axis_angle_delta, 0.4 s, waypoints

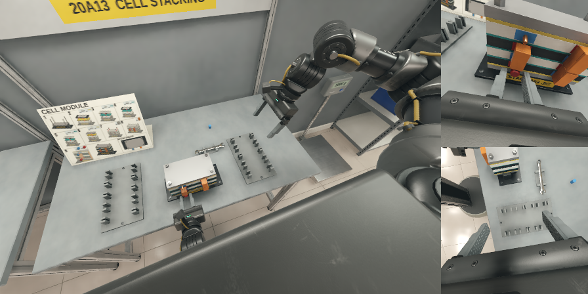R 453 -324 1171, 8 37 -92, 100 0 8, 100. L 380 31 920, 94 -3 -35, -3 -100 0, 29. Base. Camera 119 -26 1600, 55 -21 -81, -35 -94 0

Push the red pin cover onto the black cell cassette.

right position: 0.0 0.0 0.0
left position: -2.2 0.6 0.0; rotation: -0.03 -0.04 -1.00 0.5
base: 0.0 0.0 0.0
